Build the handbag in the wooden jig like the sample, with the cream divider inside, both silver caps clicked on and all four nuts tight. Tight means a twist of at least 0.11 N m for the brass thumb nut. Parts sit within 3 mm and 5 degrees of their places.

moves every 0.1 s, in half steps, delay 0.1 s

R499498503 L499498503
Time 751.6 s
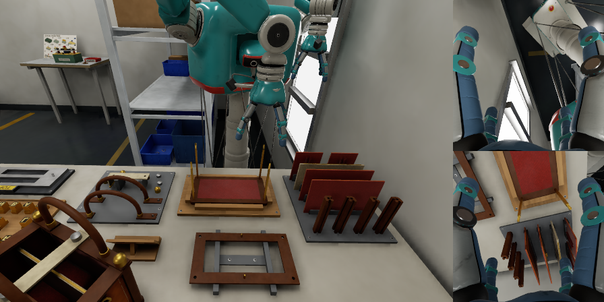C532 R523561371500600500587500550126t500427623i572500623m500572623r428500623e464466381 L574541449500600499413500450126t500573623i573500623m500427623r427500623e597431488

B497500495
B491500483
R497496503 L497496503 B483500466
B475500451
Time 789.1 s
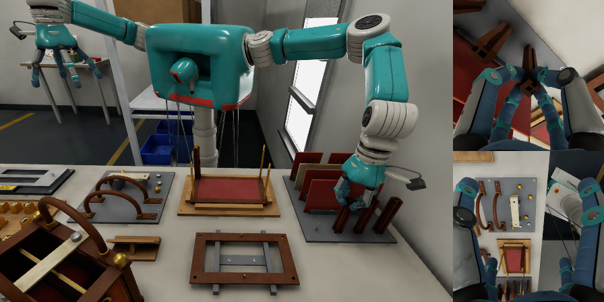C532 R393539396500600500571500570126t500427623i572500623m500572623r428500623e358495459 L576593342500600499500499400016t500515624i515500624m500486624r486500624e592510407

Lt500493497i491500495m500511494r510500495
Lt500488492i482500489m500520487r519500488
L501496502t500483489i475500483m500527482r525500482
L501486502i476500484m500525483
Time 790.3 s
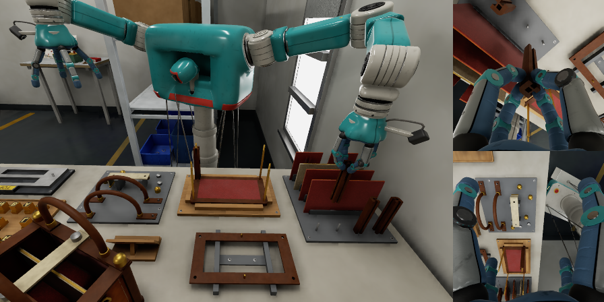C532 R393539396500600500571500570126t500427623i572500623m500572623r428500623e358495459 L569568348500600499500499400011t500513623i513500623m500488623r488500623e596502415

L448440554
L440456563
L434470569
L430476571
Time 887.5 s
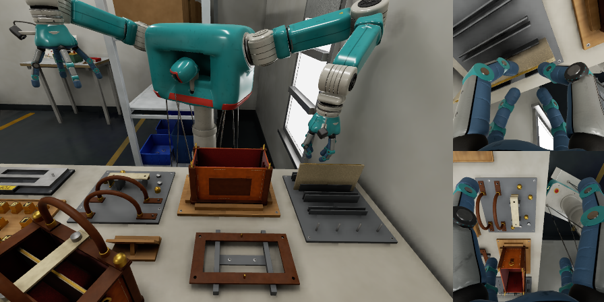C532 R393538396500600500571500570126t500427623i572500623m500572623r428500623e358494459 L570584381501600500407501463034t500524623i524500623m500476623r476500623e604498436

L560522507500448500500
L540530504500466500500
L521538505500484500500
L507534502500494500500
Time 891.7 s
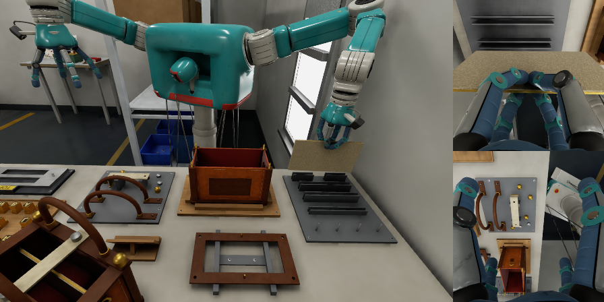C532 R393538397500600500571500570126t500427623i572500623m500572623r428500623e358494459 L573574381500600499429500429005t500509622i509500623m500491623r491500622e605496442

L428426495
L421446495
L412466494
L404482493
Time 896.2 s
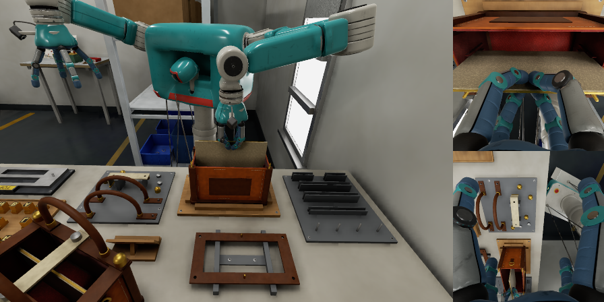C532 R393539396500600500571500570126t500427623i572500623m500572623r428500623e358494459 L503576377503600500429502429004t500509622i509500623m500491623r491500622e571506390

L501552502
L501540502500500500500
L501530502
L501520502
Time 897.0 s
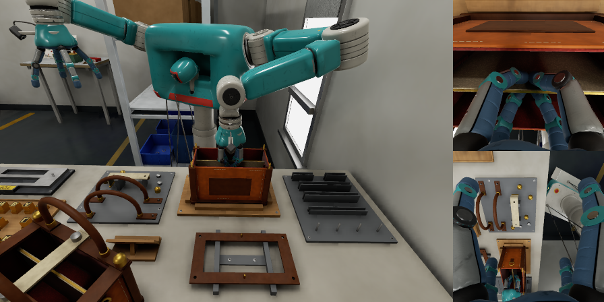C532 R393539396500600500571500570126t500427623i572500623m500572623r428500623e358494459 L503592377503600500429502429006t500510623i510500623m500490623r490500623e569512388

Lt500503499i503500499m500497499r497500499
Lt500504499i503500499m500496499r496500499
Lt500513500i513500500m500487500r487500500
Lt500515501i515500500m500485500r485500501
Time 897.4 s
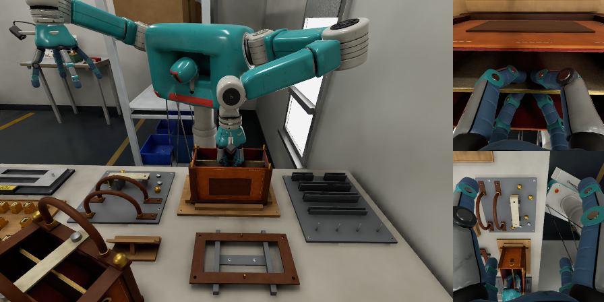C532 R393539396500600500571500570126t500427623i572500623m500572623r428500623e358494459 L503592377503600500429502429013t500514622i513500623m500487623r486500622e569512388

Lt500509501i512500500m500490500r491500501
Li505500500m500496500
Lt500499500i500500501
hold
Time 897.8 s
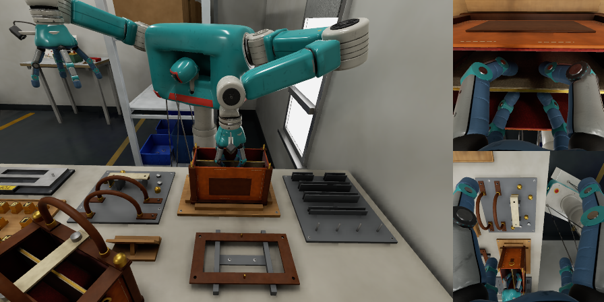C532 R393539396500600500571500570126t500427623i572500623m500572623r428500623e358494459 L503592377503600500429502429036t500525623i525500623m500475623r476500623e569512388

Lt500499500i499500500
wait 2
L500486500
L500470500
L501452502
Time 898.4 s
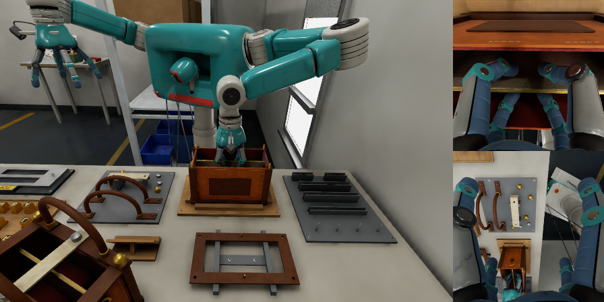C532 R393539396500600500571500570126t500427623i572500623m500572623r428500623e358494459 L503591377503600500429503429035t500524623i524500623m500476623r476500623e569512388

L500442500t500505500i505500500m500496500r495500500
L501446497500498500500t500513500i513500500m500487500r487500500
L501460491500496500500t500521500i521500500m500479500r479500500
L504480477500490500500t500526500i526500500m500473500r474500500
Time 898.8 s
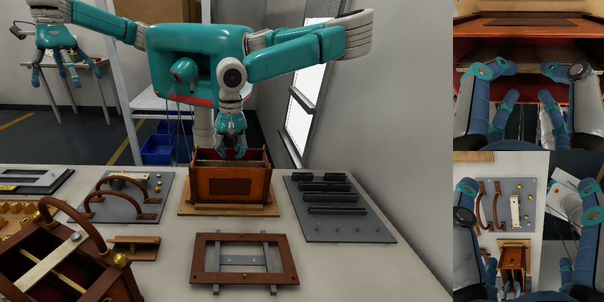C532 R393539396500600500571500570126t500427623i572500623m500572623r428500623e358494459 L503580376503600500430502429042t500528623i528500623m500473623r472500623e571507390

L506494459500484500500t500528500i529500500m500471500r471500500
L509498439500474500500t500528500i530500500m500471500r471500500
L512498425501468502500t500521500i523500500m500477500r477500500
L513500416501466502500i514500499m500486499r486500499e484502491
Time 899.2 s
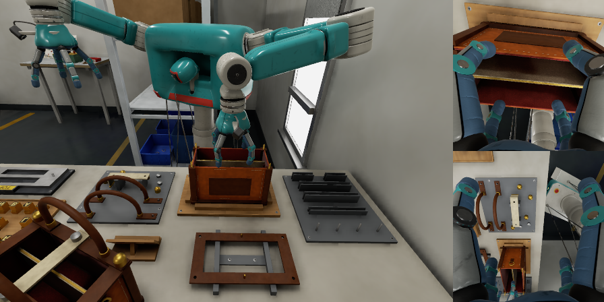C532 R393539396500600500571500570126t500427623i572500623m500572623r428500623e358494459 L504578367503600501439502421106t500560624i559500624m500441624r441500624e570507389

L512502417498466501500
L510504419498466501500
L512514423498468501500
L512540429498472501500
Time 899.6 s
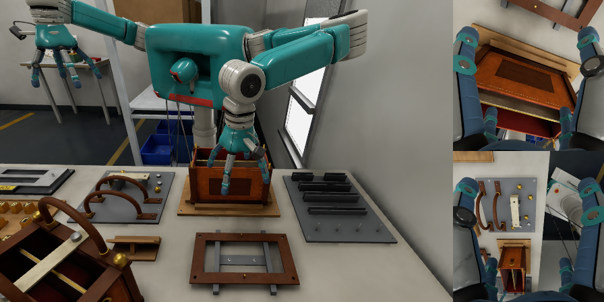C532 R393539396500600500571500570126t500427623i572500623m500572623r428500623e358495459 L507579349501600502462502407126t500573624i573500623m500427623r427500623e565509387

L512562434496472501500
L511574438496474501500
L510574441498474501500
L509570445497476499500
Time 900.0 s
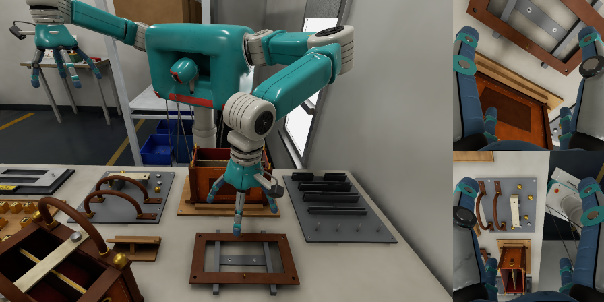C532 R393539396500600500571500570126t500427623i572500623m500572623r428500623e358495459 L509594331500600501485501401126t500573623i573500623m500427623r427500623e555520382

L508560452497480499500
L506540466498486501500
L504522482498492501500
L502508493498496501500
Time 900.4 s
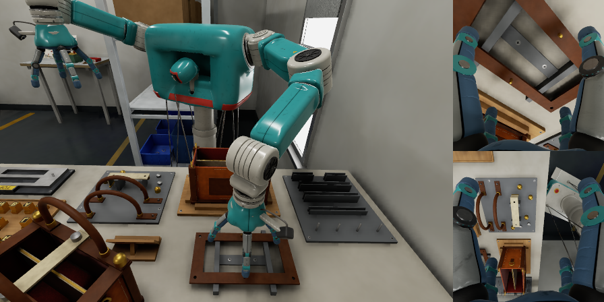C532 R393539396500600500571500570126t500427623i572500623m500572623r428500623e358495459 L510605322500600501498501400126t500573623i573500623m500427623r427500623e548528380

L501500497
hold
hold
hold
hold
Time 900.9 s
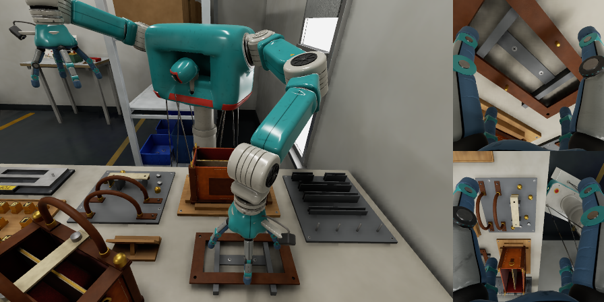C532 R393539396500600500571500570126t500427623i572500623m500572623r428500623e358495459 L510606321499600500500500400126t500573623i573500623m500427623r427500623e547529380

hold
L501494502
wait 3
Li501500499r499500499
Li508500496r493500497
Li514500492r486500493
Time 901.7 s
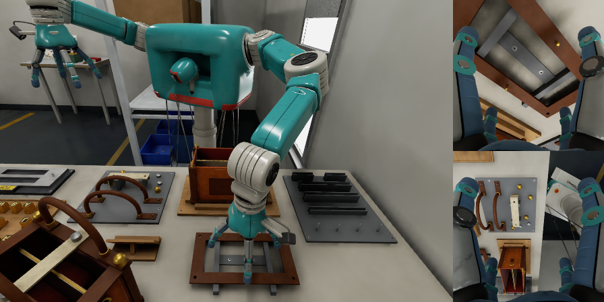C532 R393539396500600500571500570126t500427623i572500623m500572623r428500623e358495459 L510606321499600500500500400126t500573623i573500623m500427623r427500623e547529380

Li520500488r485500492
Lr488500493
Li512500492r490500493
Li506500495r492500494
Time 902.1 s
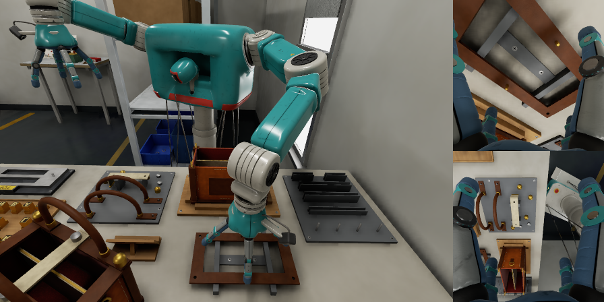C532 R393539396500600500571500570126t500427623i572500623m500572623r428500623e358495459 L510606321499600500500500400126t500573623i592500612m500427623r411500615e547529380

hold
Lr496500496
L499502503
L499510503498500501500
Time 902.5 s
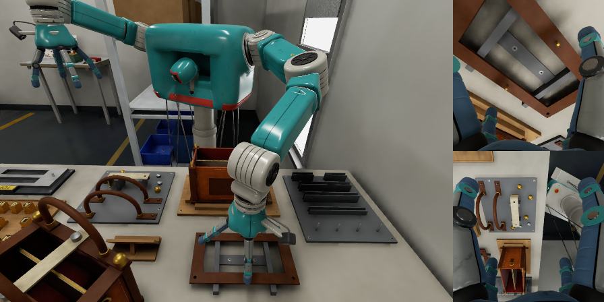C532 R393539396500600500571500570126t500427623i572500623m500572623r428500623e358495459 L510606321499600500500500400126t500572624i596500609m500427623r406500610e547529380

L499518503r498500498
L501524502r498500498
L501528502r498500498
L501528502
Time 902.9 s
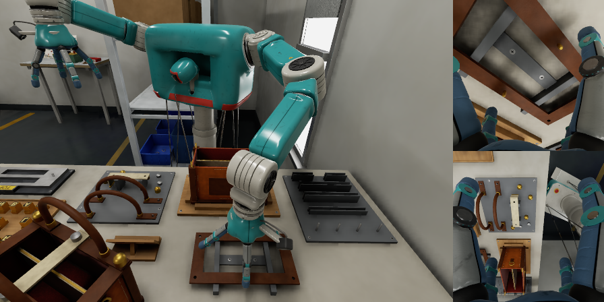C532 R393539396500600500571500570126t500427623i572500623m500572623r428500623e358495459 L510611321499600500500500400126t500572624i596500608m500427623r407500612e546532380

L501524502r498500498
L503520503r496500496
L501512502
hold
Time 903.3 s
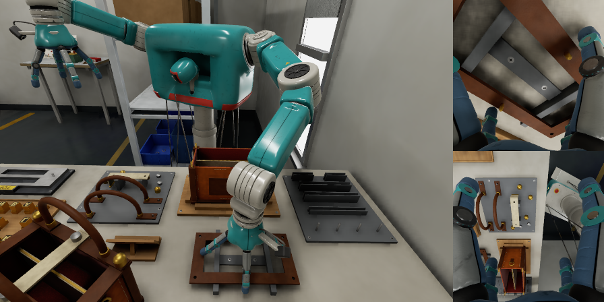C532 R393539396500600500571500570126t500427623i572500623m500572623r428500623e358495459 L510617321499600500500500400126t500572624i596500608m500427623r408500613e545536380

L501498502
Lt500496499m500505500
hold
Lt500496500m500505500
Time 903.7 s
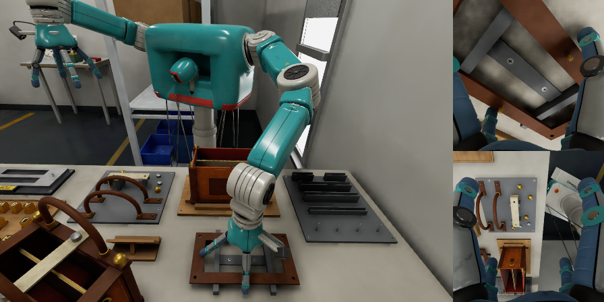C532 R393539396500600500571500570126t500427623i572500623m500572623r428500623e358495459 L510617321499600499500499400126t500570623i596500608m500430623r408500612e544536380

Lt500496500m500505500
Lt500496500m500505500
Lt500497500m500505500
Lt500497502m500506502
Lt500489503i497500503m500518503r499500499
Lt500481504i495500504m500529503r501500501
Lt500480503i495500504m500530502r504500503
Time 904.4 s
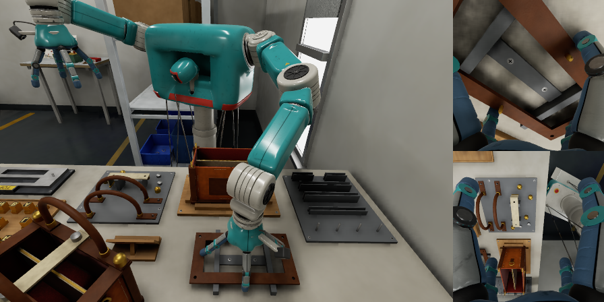C532 R393539396500600500571500570126t500427623i572500623m500572623r428500623e358495459 L510617321499600499500499400118t500567624i596500609m500435623r408500612e544536380

L501496502t500479502i495500504m500530501r505500503
L501486502i495500504r505500504
L499474503t500479502i495500504r506500504
L498454511i495500504m500530501r506500504
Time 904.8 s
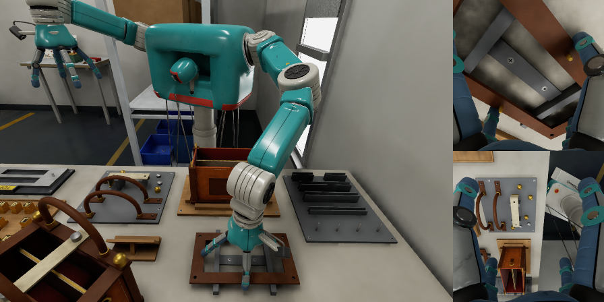C532 R393539396500600500571500570126t500427623i572500623m500572623r428500623e358495459 L510617321499600499500499400116t500566624i591500613m500436624r411500614e545535380

L498438524
L496426542i494500504r505500503
L494420553r505500503
L494414558
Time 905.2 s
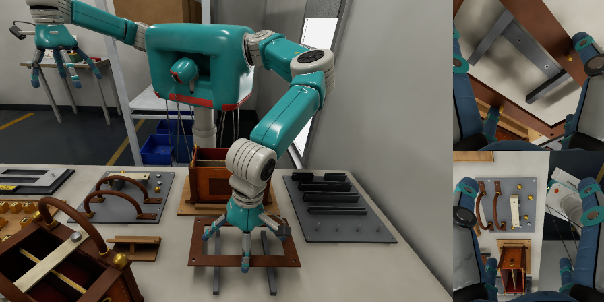C532 R393539396500600500571500570126t500427623i572500623m500572623r428500623e358495459 L509605326499600499500499400116t500566624i590500614m500436624r415500617e552526381

L492416559
L492416559e534446517
L492418559e530448519
L491432567e529456519
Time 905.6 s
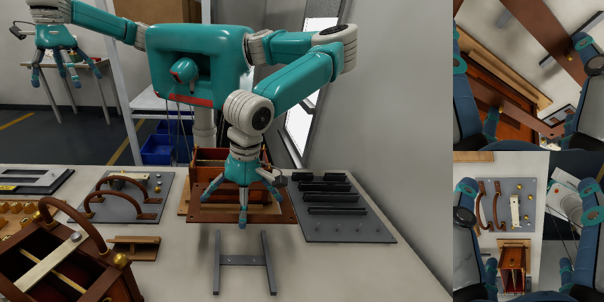C532 R393539396500600500571500570126t500427623i572500623m500572623r428500623e358494459 L508587339499600499500499400116t500566624i589500614m500436624r415500617e562513385

L489448574
L490466583
L490480587
L490490576
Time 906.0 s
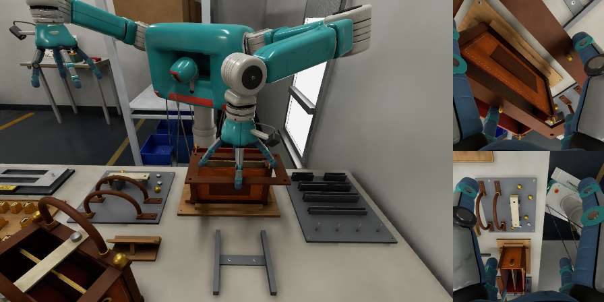C532 R393539396500600500571500570126t500427623i572500623m500572623r428500623e358494459 L506575355499600499500499400116t500566624i589500614m500436624r415500617e569505389

L492498563
L493508556
L493516556502500499500
L495516544
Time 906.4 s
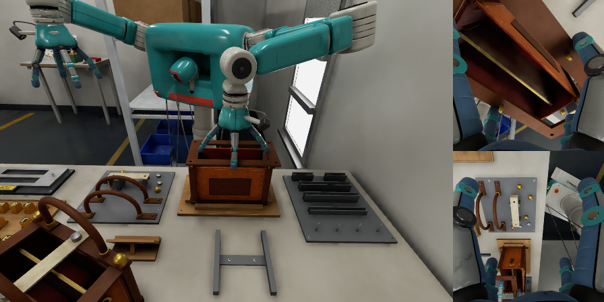C532 R393539396500600500571500570126t500427623i572500623m500572623r428500623e358494459 L504575370499600499500499400116t500566624i589500614m500436624r415500617e572504391

L496510529
L499502515
L500498506
hold
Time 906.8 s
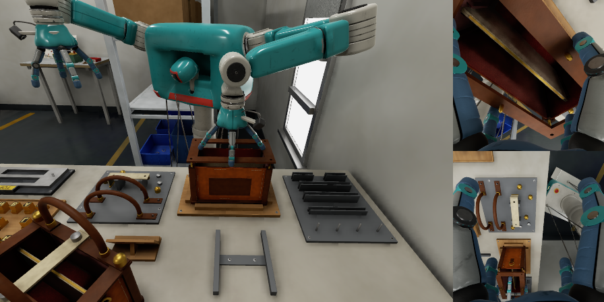C532 R393539396500600500571500570126t500427623i572500623m500572623r428500623e358494459 L503578377500600500500500400116t500566624i589500614m500436624r415500617e572505391

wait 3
L500502500501500502500
L500508500
L501512502
L501512502
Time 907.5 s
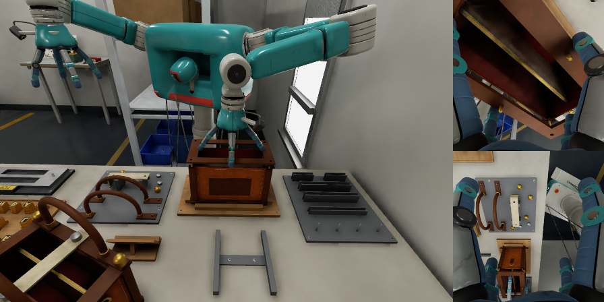C532 R393539396500600500571500570126t500427623i572500623m500572623r428500623e357494459 L503580377499600500500500400116t500566624i589500614m500436624r415500617e572506391

L501512502
L501510502498500501500
L501508502
L501508502
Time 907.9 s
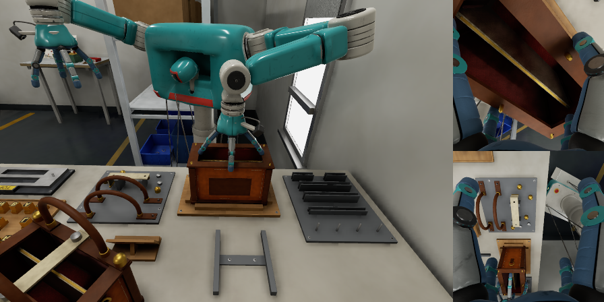C532 R393539396500600500571500570126t500427623i572500623m500572623r428500623e357494459 L503583377499600500500500400116t500566624i589500614m500436624r415500617e572507390

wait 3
Lt500490502i497500502m500515502r502500501
Lt500501500i501500500m500500501r501500500
Lt500502500m500498500r501500500
Lt500503500m500498500r500500501
Lt500503500m500497500r501500501
Lt500505500i501500499m500494500r499500499
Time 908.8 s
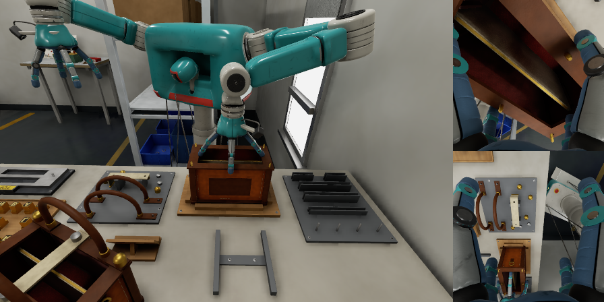C532 R393539396500600500571500570126t500427623i572500623m500572623r428500623e357494459 L503584377499600499500499400122t500569624i591500613m500434624r415500617e572508390

Lt500503500i504500497r492500494
Li505500496r491500494
L501492502i505500496m500499500r493500495
L501478502r493500494
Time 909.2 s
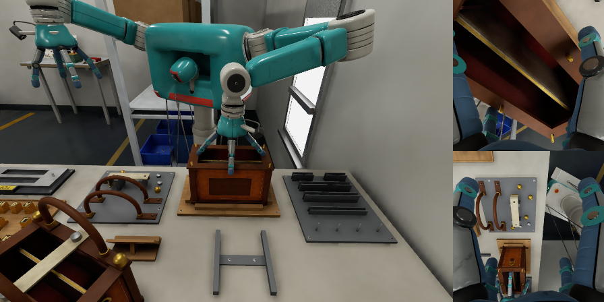C532 R393539396500600500571500570126t500427623i572500623m500572623r428500623e357494459 L503584377499600499500499400126t500573624i594500610m500428624r408500613e572508390

L495462498i501500499
L485446493e485472499
L463438482502498499500e468474488
L440436471502494499500i501500499r498500498e447482477
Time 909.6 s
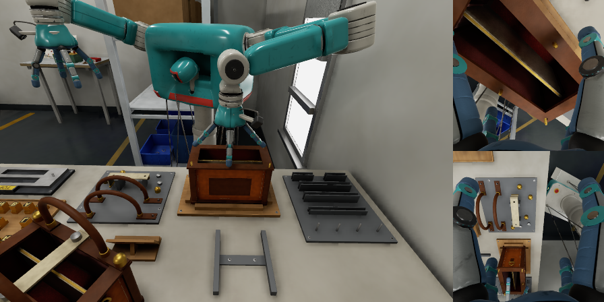C532 R393539396500600500571500570126t500427623i572500623m500572623r428500623e358494459 L500575375499600499500499400126t500573624i595500610m500427624r407500612e571504390

L427436463500494500500
L421434461498494501500
L421432461498494501500r498500498
L421432461499494498500r498500498
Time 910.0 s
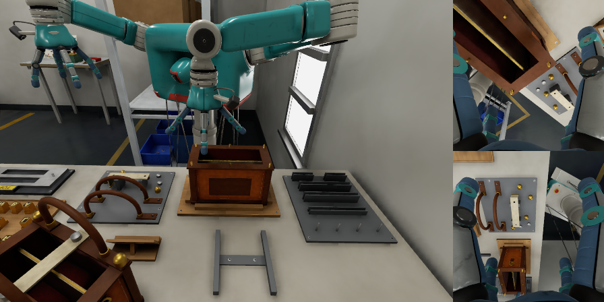C532 R393539396500600500571500570126t500427623i572500623m500572623r428500623e358494459 L482559366499600500505500400126t500573624i595500610m500427624r409500613e553499384

L421432461500494500500
L421434461500494500500
L427438463498494501500
L430440466498494501500r496500497
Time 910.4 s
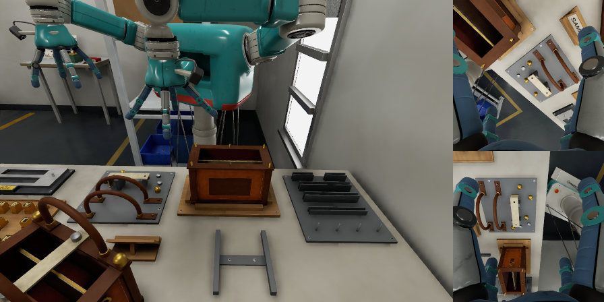C532 R393539396500600500571500570126t500427623i572500623m500572623r428500623e358494459 L466547358499600501509501400126t500573624i595500610m500427624r410500614e538496382

L445450472498494501500
L463466482
L481480490r497500497
L495490498r497500497
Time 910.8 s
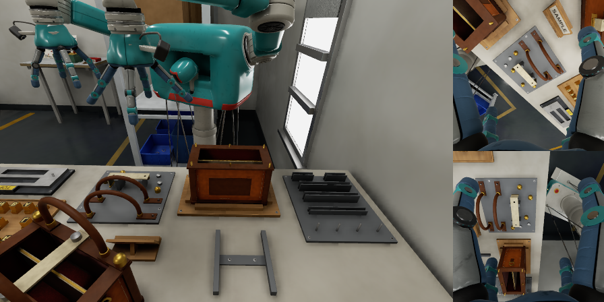C532 R393539396500600500571500570126t500427623i572500623m500572623r428500623e358494459 L455537353499600500512500401126t500573624i595500610m500427624r407500611e521493384

Lr497500497
Lr498500498
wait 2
Lr498500498
L501500502r498500498
Lr498500498
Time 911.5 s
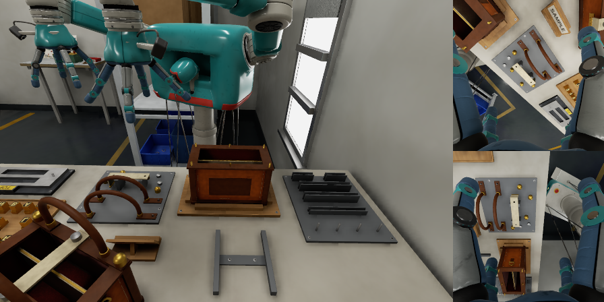C532 R393539396500600500571500570126t500427623i572500623m500572623r428500623e358494459 L455537353499600500512500401126t500573624i595500610m500427624r408500613e521493384

hold
hold
Li501500500r497500498
Li495500504r502500502
Li487500510r510500506
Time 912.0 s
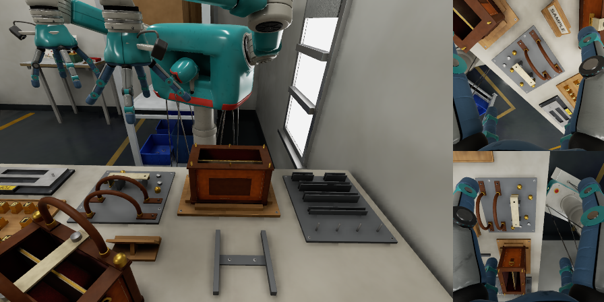C532 R393539396500600500571500570126t500427623i572500623m500572623r428500623e358494459 L455538353499600500512500401126t500573624i595500610m500427624r409500613e521494384

Li481500512r516500509
Li481500511r516500508
Li487500506
Lr505500502
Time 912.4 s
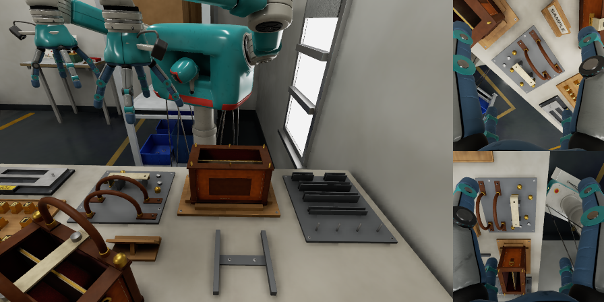C532 R393539396500600500571500570126t500427623i572500623m500572623r428500623e358494459 L455538353499600500512500401126t500573624i575500623m500427624r426500622e521494384

hold
hold
B499500503
B495500513
B490500528
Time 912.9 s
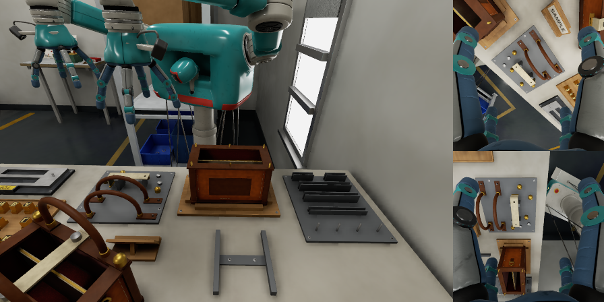C532 R393539396500600500571500570126t500427623i572500623m500572623r428500623e358494459 L455538353499600500513500401126t500572624i573500623m500427624r427500623e521494384

L507494506 B485500542
R506496504 B480501554
L503496503 B477503565
R502498499 L503498501 B474504576
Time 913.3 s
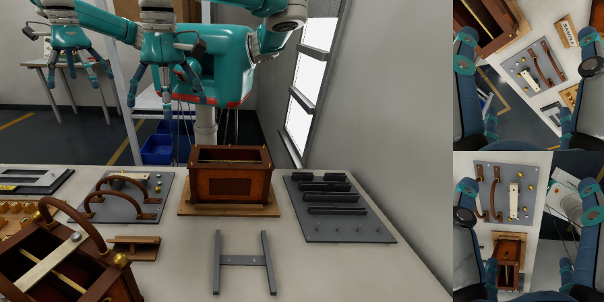C532 R405539395500600500563500577126t500427623i572500623m500572623r428500623e363494454 L471537358499600499523500403126t500572624i573500623m500427624r427500623e534493396

L503498501500498500500 B473505587
B473506595
L502498499 B474508595
B477510589
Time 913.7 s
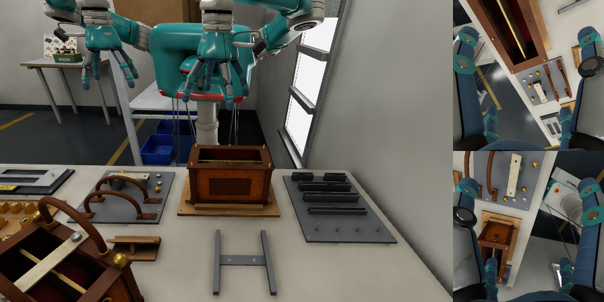C532 R426538396500600500549500587126t500427623i572500623m500572623r428500623e374495446 L497537372499600499540500408126t500572624i573500623m500427624r427500623e552493419

B480512581
B483514569
B487516555
L497498499 B493518538
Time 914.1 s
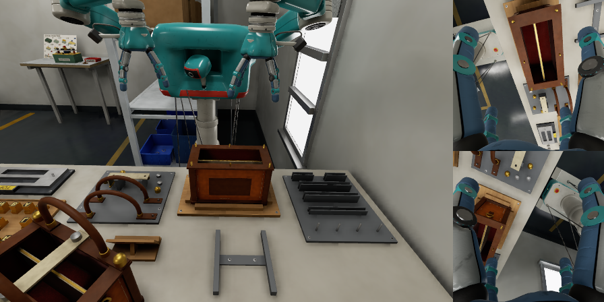C532 R444538397500600500534500594126t500427623i572500623m500572623r428500623e385495438 L519537385499600499555500416126t500572624i573500623m500427624r427500623e565493441

B501520529
R499500498 B512521528
L503500497 B523522527
L500502496502502499500 B532522529
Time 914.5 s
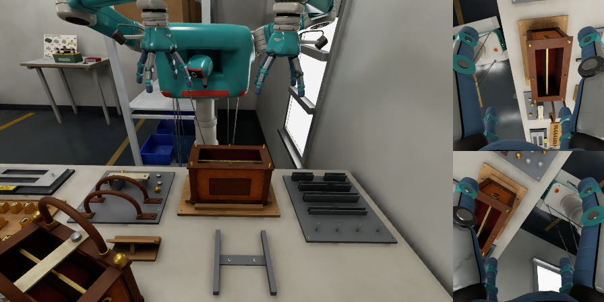C532 R460538393500600499521500598126t500427623i572500623m500572623r428500623e396495426 L535537391499600499565499424126t500572624i573500623m500427624r427500623e574493452

B538523538
L502498499500500500500 B540524542
B539526538
R501496502 B535527529
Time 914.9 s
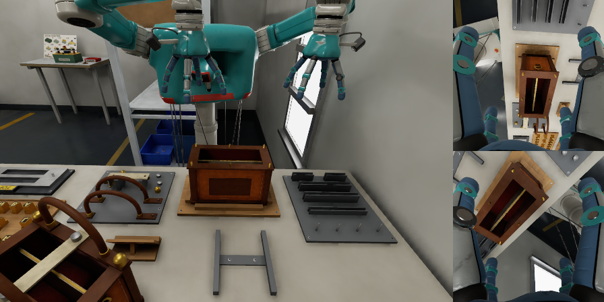C532 R483539376500600500504500600126t500427623i572500623m500572623r428500623e415495398 L558538387500600499577500436126t500572624i573500623m500427624r427500623e586493454

B528529514
L495494504 B519530498
R495494508
L494494507
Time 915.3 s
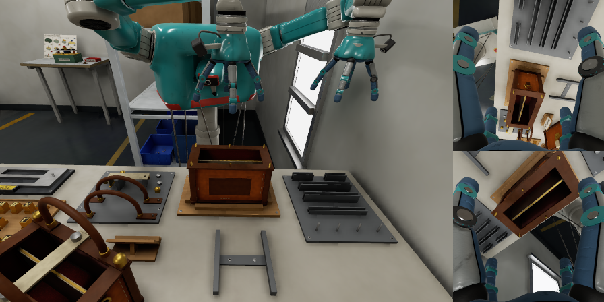C532 R501539366500600500493500600126t500427623i572500623m500572623r428500623e430494381 L575538385499600499584500445126t500572624i573500623m500427624r427500623e593493457

L491494504
hold
hold
hold
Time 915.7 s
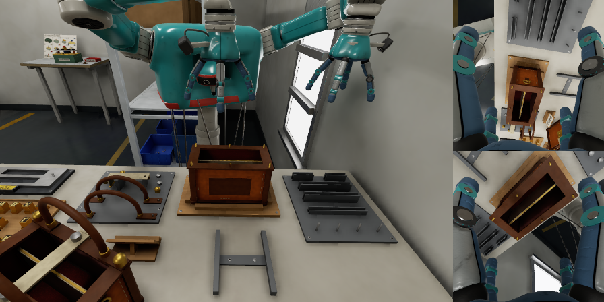C532 R496539367500600500497500600126t500427623i572500623m500572623r428500623e426494383 L570537382500600499581500442126t500572624i573500623m500427624r427500623e592493452

hold
R499496503
hold
L501498502
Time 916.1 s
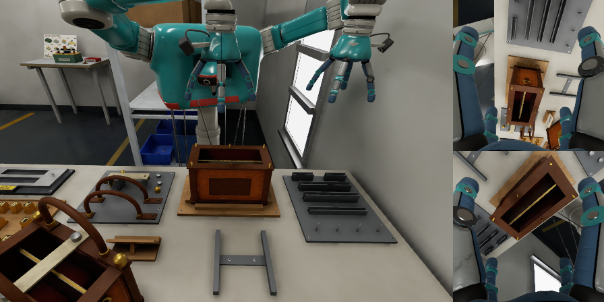C532 R496539367500600500497500600126t500427623i572500623m500572623r428500623e426494383 L570537382500600499581500442126t500572624i573500623m500427624r427500623e592493452

R493500503500502500500t500507500i493500500m500493500r507500500 B500500499
R483506506500504500500t500512500i488500500m500488500r512500500 L497496503
R469518514500508500500r511500500
R446534510500518500500t500509499i490500499m500490499r510500499 L494498496500502500500
